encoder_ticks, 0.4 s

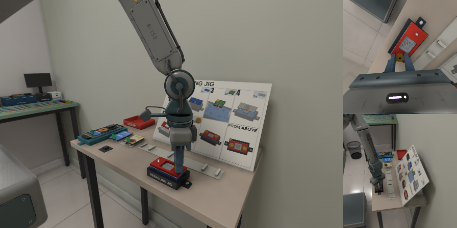R joints 8 42 -25 117 37 28 -9, 449 -213 854, 0 0 -100, 80 60 0, 23. Torso joints 565. Base. Camera 104 -419 1118, 80 53 -28, 56 -83 0
2143,2531,1764,3383,2474,2370,1951,23,565,0,0,2048

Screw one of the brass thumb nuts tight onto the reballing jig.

2039,2572,1634,3387,2627,2423,2418,15,565,0,0,2048
